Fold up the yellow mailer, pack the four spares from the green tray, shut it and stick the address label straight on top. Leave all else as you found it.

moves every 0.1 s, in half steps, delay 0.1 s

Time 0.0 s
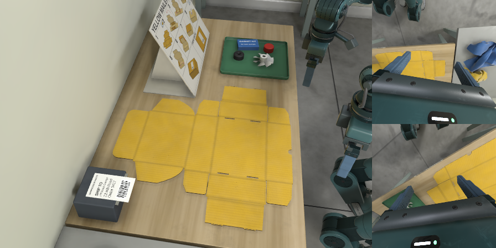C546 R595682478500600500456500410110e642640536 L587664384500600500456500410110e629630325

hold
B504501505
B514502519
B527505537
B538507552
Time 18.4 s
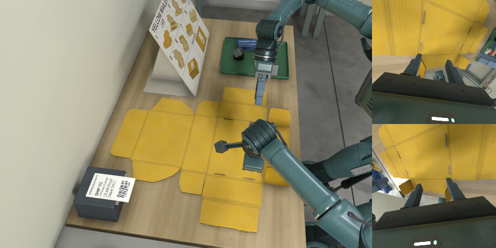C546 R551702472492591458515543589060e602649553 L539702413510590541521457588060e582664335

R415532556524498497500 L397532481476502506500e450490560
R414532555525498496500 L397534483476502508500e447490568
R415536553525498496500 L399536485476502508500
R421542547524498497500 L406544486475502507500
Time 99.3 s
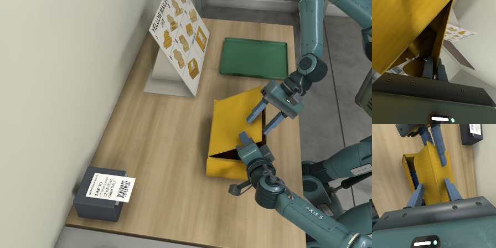C546 R549695435440576475420441513051e593621516 L540695428487520597448415510008e601675322

R505528497506500524500 L508520500504500520500
R504530498504500525500e487514470 L508522500504500522500
R507524498500500508513e493508483 L507518501502500518500
R511514499497500476500e502498513 L504512501502500510500
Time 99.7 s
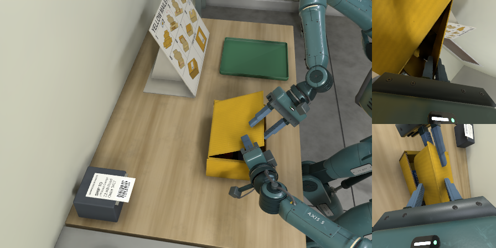C546 R551701434429566477431429511052e591623511 L541699428484514598463408507008e603678322

R514504502493500454500e509494532 L503508500502500507500
R518504500491500444500 L503510500500500506500
R515500498492498458500 L500508500502500504500
R508500497496498480500 L499504499
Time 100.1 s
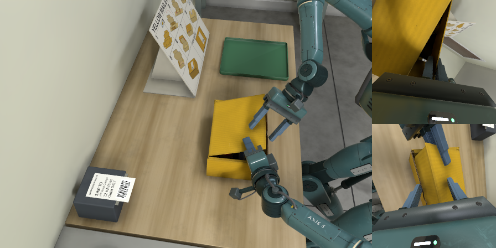C546 R554701434453584473412455514065e592623517 L542701428483512598469405507008e604679322

R503502500
hold
hold
L497500500500500497520
hold
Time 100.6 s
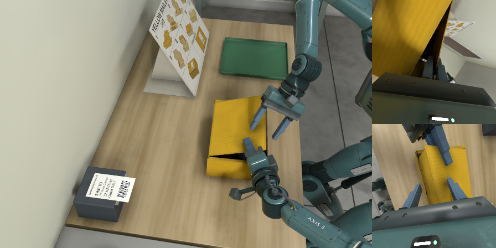C546 R555701434456586472410459514065e592624518 L542701428483512598469405506008e604680322

hold
L500500500
hold
hold
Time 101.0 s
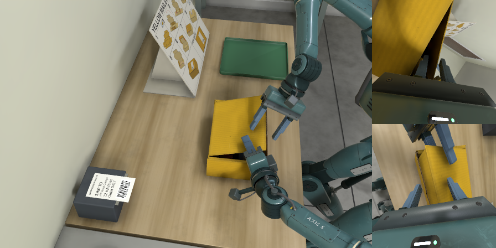C546 R555701434456586472410459514065e592624518 L542701428483512598468405506028e604680322

L504494480500500500512
L509482444
L516476415
L518480404
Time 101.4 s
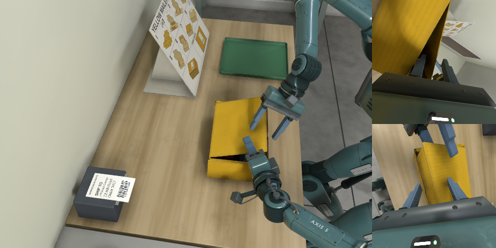C546 R555701434457586472410459514064e592624518 L543699420483512598468405507041e611673317

R506506500500500492513 L512480420491504495500
R515514498497500479500 L501470453473510482500
R518520498494500471509 L493464475457514470500
R513526498494500468500 L490464481450514466500
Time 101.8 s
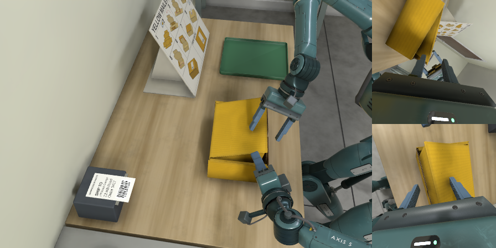C546 R557703434465589471406468514080e590627519 L545693405490527596461410521040e614667315

R510528498495500469500 L489464479450514466500
R506526500497500473500 L489464479451514467500e425506533
R503522500496500480500 L489470482459510474500e430494534
R500512500498500490500 L494484492478504486500
